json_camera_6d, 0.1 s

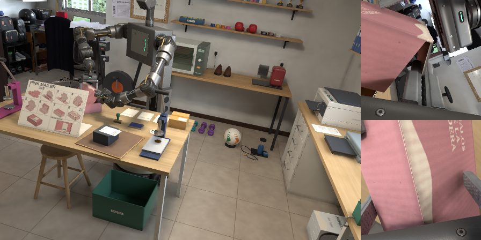R -703 -224 2118, -9 96 27, -76 10 -64, 110. L -619 -216 2072, -64 -42 65, 57 -82 2, 2. Base. Camera 914, 13 -90 -42
{"right": {"position": [-0.703, -0.224, 2.118], "rotation": [0.639, 0.261, -0.724, -0.764, 0.104, -0.637], "gripper": 0.110}, "left": {"position": [-0.619, -0.216, 2.072], "rotation": [-0.520, -0.382, -0.764, 0.571, -0.821, 0.021], "gripper": 0.002}, "base": [0.000, 0.000, 0.000]}

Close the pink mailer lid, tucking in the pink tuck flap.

{"right": {"position": [-0.704, -0.224, 2.117], "rotation": [0.631, 0.263, -0.730, -0.772, 0.114, -0.626], "gripper": 0.110}, "left": {"position": [-0.621, -0.202, 2.077], "rotation": [-0.399, -0.529, -0.749, 0.660, -0.733, 0.166], "gripper": 0.000}, "base": [0.000, 0.000, 0.000]}
